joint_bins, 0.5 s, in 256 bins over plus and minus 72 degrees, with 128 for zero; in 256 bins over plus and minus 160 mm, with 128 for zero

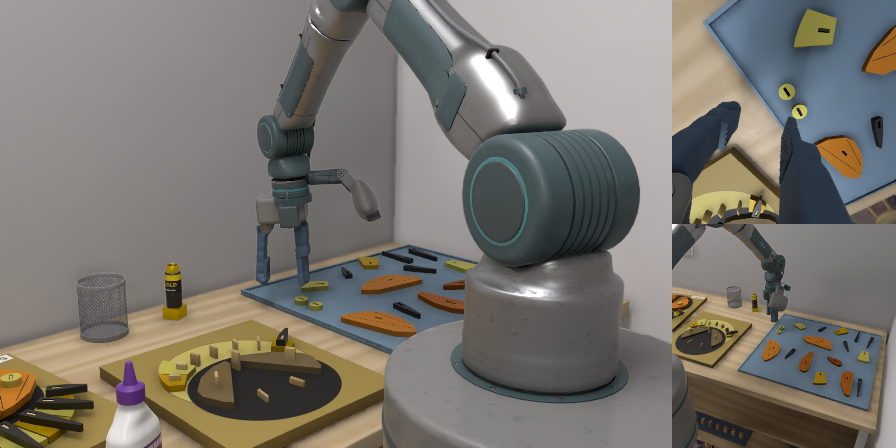R joints 1 50 86 -5 47 -143, 647 -27 68, -5 -6 -100, -57 -82 8, 53. Torso joints 281. Base. Camera -499 519 472, 86 -46 -24, -47 -88 0

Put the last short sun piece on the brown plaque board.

140 147 93 130 143 123 151 128 128 128 128
